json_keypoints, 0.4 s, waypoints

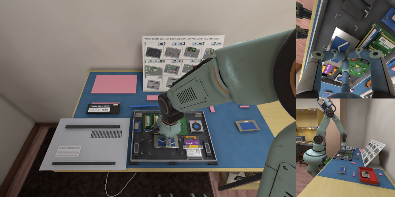R 307 132 53, 0 -1 -100, 100 -1 0, 10, tips 0 -10 131, 14 7 132, -12 7 132. Base. Head 0 52. Camera 49 210 648, 62 0 -79, 0 -100 0
{"arm": {"points": [307.5, 133.0, 173.4, 292.0, 132.5, 53.5, 322.0, 132.3, 53.4], "thumb": [0.0, -9.6, 130.9], "index": [13.7, 7.4, 132.0], "middle": [-12.1, 6.6, 132.4]}, "base": [0.0, 0.0, 0.000], "head": [-0.001, 0.907]}

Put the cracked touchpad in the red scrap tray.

{"arm": {"points": [392.0, 14.2, 177.6, 383.6, 13.1, 57.4, 403.6, 12.9, 57.7], "thumb": [0.0, -0.4, 124.5], "index": [-1.3, -1.1, 119.9], "middle": [3.7, -1.9, 120.0]}, "base": [0.2, 0.0, 0.000]}
